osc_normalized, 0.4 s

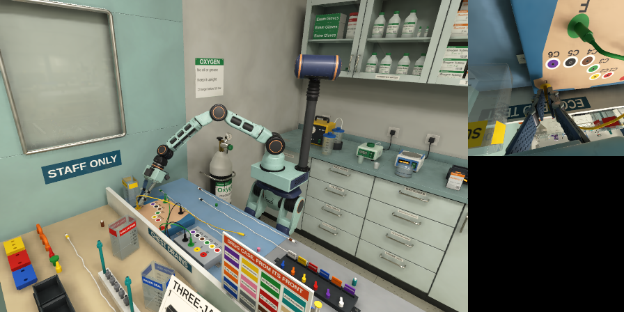R 693 -334 924, 64 10 -76, -20 98 -4, 10. Base. Camera 1200 776 1621, -68 -64 -36, -69 72 3

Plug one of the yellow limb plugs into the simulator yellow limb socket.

[0.000, 0.000, 0.000, 0.002, 0.007, -0.001, 0.64, 0.000, 0.000, 0.000]
